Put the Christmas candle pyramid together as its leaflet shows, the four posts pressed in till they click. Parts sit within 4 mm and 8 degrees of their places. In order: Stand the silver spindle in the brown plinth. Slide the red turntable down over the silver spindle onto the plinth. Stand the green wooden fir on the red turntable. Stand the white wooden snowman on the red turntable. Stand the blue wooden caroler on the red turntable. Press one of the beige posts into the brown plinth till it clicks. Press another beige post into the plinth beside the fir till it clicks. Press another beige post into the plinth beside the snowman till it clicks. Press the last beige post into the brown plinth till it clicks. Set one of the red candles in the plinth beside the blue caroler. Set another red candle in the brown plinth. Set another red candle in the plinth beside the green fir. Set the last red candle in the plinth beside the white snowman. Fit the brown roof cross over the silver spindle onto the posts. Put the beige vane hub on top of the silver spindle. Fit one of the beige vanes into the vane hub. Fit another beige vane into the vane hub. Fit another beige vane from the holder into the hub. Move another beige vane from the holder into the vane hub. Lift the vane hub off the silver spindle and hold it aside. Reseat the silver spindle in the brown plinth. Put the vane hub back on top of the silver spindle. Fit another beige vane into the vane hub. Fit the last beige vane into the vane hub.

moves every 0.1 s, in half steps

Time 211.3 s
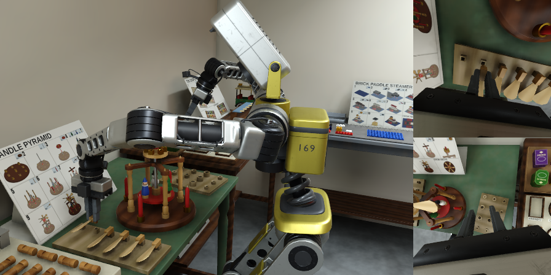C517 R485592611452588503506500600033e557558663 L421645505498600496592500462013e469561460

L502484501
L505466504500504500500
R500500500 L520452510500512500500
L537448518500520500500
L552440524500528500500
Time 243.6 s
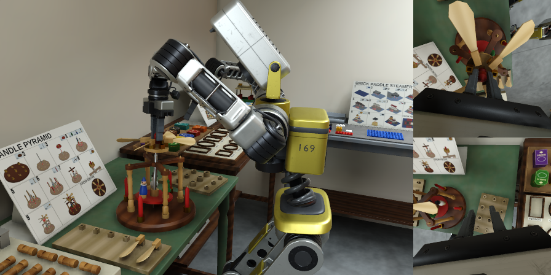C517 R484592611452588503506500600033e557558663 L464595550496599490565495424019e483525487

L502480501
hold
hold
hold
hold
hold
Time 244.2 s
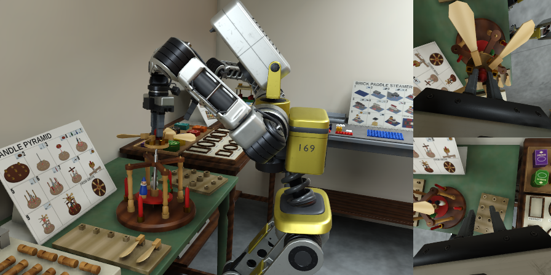C517 R484592611452588503506500600033e557558663 L464592550496599490565495424019e484524487

L498486493
L495472484
L490474460503500500500
R500500497 L485486438
R495502484500502497500 L480494421504498498500
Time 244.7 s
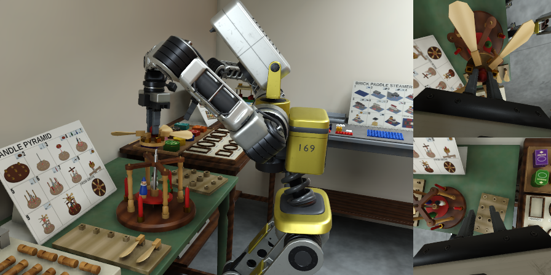C517 R484592610453588503506500600033e557558663 L461587539496600492565496424019e485523478

R487502467498506493500 L478498413
R480504444495508486500 L476498409504500498500
R473508427496510482500e408438460 L475498411504498498500
R470508417495512481500e401438445 L475498411
R470508411492514481500 L476498409501500498500
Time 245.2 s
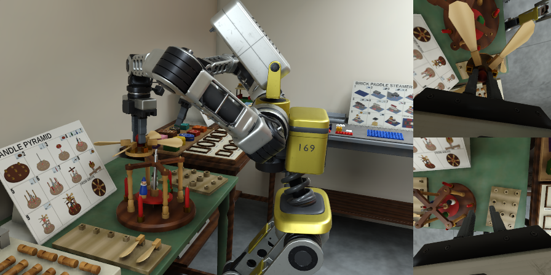C517 R478594592467594503516503599033e536544654 L454587514498600495566498425019e487527455

R470508411492514481500 L478496410504500498500e525522428
R470508411492514481500 L477498412504498498500e527522435
R470508411489514482500 L479498419503498500500
R470508411489514482500 L481498430503500500500
R470506411488514483500 L486498449
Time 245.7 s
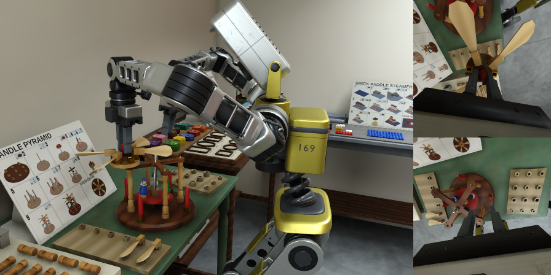C517 R469596567485599498530507595033e513538634 L449587493499600499566500425019e494534437

R468508413488512483500 L491498468
R472510421489512484500 L497498485500498500500
R477512435491510488500
R486518459495506494500
R493522482497504498500
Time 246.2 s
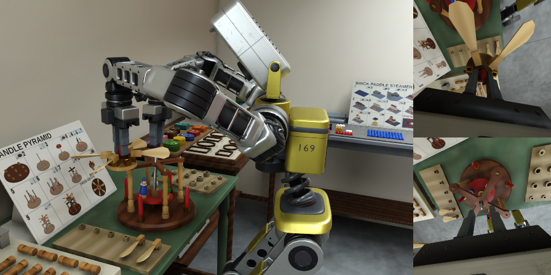C517 R463600550496600491540510591033e501542618 L448587489499600499567500425019e495536435

R496516495
hold
hold
hold
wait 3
R501514498499500502494e502500501
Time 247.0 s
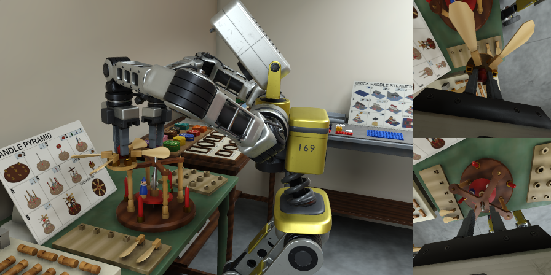C517 R463601549495599490540511591033e500543618 L448586489499600499567500425019e495536435

R501530498499500502493e499506502
R500536497e494512501
R500536497
R498532496
R500528497
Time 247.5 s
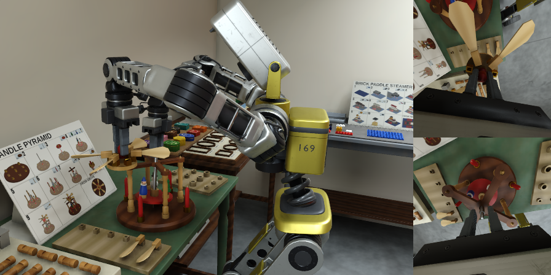C517 R463610549495599490540511591026e499545617 L448586490499600499567500425019e495536435

R500516497
R500504500
hold
R500500500500500500474
hold
hold
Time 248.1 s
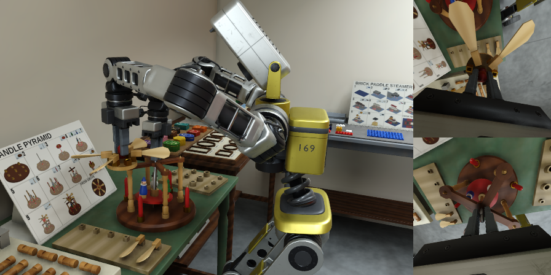C517 R463612548495599490540511591011e498546617 L448586489499600499567500425019e495536435

hold
R500498500
R500492500
R500486503
R500482503
R502480501
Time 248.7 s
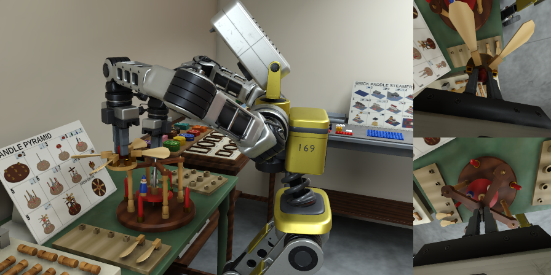C517 R463610549495599490540511591011e499545618 L448586489499600499567500425019e495536435

R502480501
R500480503
R500482503
R502484501
R500490500
